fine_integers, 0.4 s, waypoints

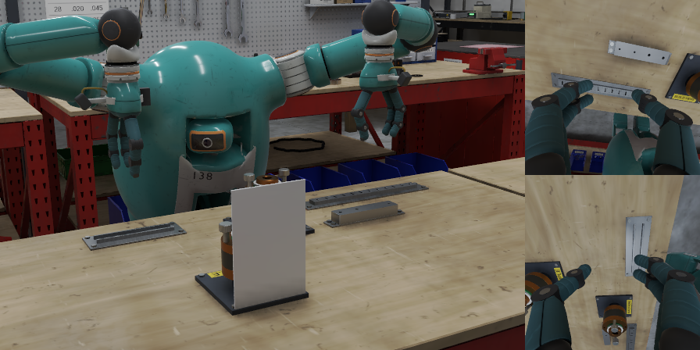R 436 -302 1026, 1 -1 -100, -100 0 -1, 61, tips 0 -40 146, 12 38 147, -12 38 147. L 436 240 1028, 0 0 -100, 13 -99 0, 55, tips 0 36 145, 12 -35 146, -12 -36 146. Base. Camera 1627 -632 1320, -86 43 -26, 45 89 -2
43637,-30189,102589,22176,-22231,150,6076,0,-3966,14560,1151,3847,14687,-1152,3794,14659,43609,24003,102765,-31349,-2026,-5,5483,0,3648,14525,1151,-3534,14645,-1151,-3555,14607,0,0,0

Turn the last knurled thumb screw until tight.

done
